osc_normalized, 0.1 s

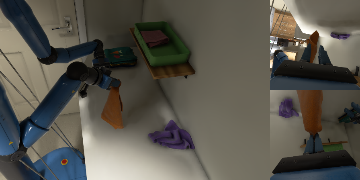R 440 -9 1153, 67 35 -65, -49 87 -4, 7. L 421 221 978, 3 -90 -44, 100 3 0, 28. Base. Camera 304 -658 1759, 24 68 -70, 96 -27 7

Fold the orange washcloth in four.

[-0.036, 0.081, 0.009, 0.038, -0.046, 0.026, 0.86, 0.000, 0.000, 0.000, 0.000, 0.000, 0.000, 0.41, 0.000, 0.000, 0.000]
